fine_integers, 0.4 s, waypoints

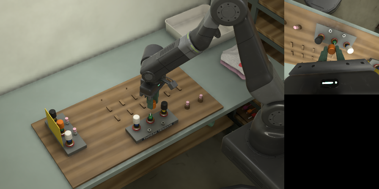R 413 267 909, 0 -1 -100, -40 92 -1, 26. Base. Camera -524 936 2091, 59 -39 -70, -55 -83 0
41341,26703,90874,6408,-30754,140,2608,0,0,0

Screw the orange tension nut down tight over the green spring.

40964,27982,88828,7102,-30599,84,2167,0,-20,1
